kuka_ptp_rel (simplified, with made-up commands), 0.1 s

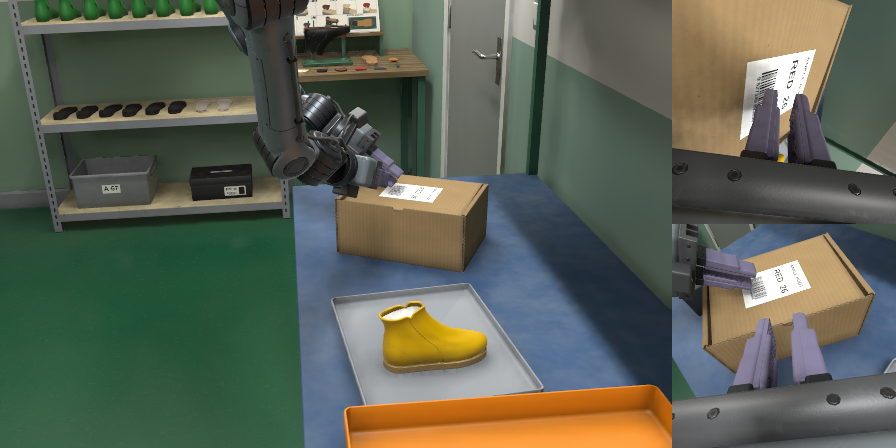R joints 45 72 -124 110 40 4 -129, 344 -254 206, 66 61 -44, 68 -74 0, 18. L joints 30 19 -95 88 25 -37 -45, 423 -99 148, 66 -49 -57, 45 -35 82, 14. Torso joints 643. Base. Camera 0 -1460 653, 20 90 -39, 97 -23 -4

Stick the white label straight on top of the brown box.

R: PTP_REL {A1 0.06, A2 0.08, A3 0.01, A4 -0.02, A5 -0.07, A6 0.06, A7 0.03}
L: PTP_REL {A1 -0.06, A2 -0.24, A3 0.05, A4 -0.61, A5 -0.09, A6 0.37, A7 0.14}
